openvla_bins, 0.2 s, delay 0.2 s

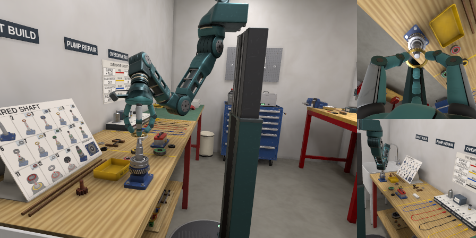R -136 39 742, -4 98 19, -15 -20 97, 39, tips 0 -26 151, 26 15 152, -25 14 152. Base. Camera 381, 4 -98 -19

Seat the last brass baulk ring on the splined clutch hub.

128 147 132 128 128 128 43 128 128 128 128 128 128 128 128 128 128 128 128
